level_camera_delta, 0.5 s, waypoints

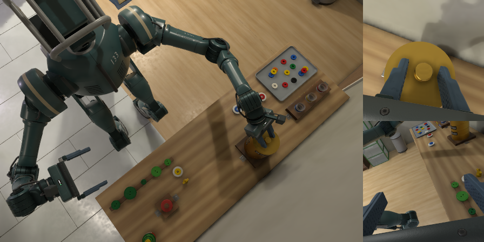R -274 776 70, 79 36 50, 50 9 -86, 110. L 328 884 181, 49 74 -46, -67 -1 -74, 42. Base. Camera 1047, 0 96 28, 100 0 0

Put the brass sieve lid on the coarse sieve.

R500500500 L477463521500500500542 B500500500
